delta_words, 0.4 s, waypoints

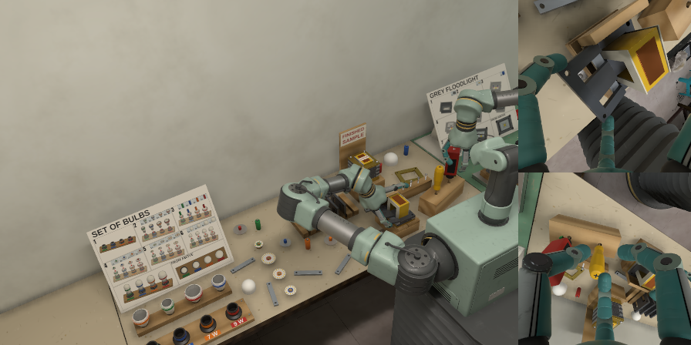R 554 1099 1296, 0 100 0, -90 0 -44, 38, tips 0 -27 146, 23 13 146, -23 14 146. L 299 1231 1235, 45 86 22, 77 -50 39, 137, tips 0 112 126, 53 -24 148, -53 -24 148. Base. Camera 1344, -7 63 77, 99 12 0

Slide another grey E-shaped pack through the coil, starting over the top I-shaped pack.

R right 0 close 1t500500500i500500500m500500500 L left 3 down 14 near 1 tipaway 0 close 15t500500500i479504499m521503499 B500500500
